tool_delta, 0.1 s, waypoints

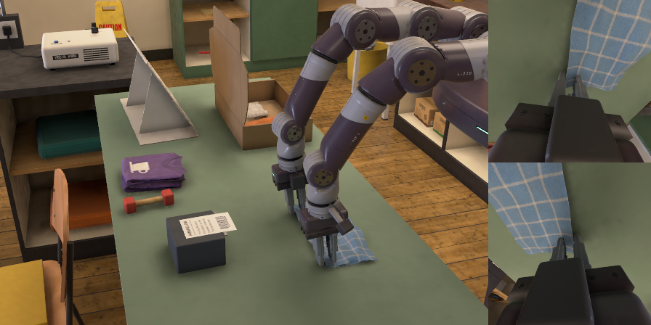R 124 794 1270, 12 99 3, -97 12 -22, 18. L 173 794 1062, 10 99 2, 97 -10 22, 18. Base. Camera 815, 0 47 89, 100 1 0

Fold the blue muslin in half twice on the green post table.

R500502500498500500505 L501499500502499500503 B500500500
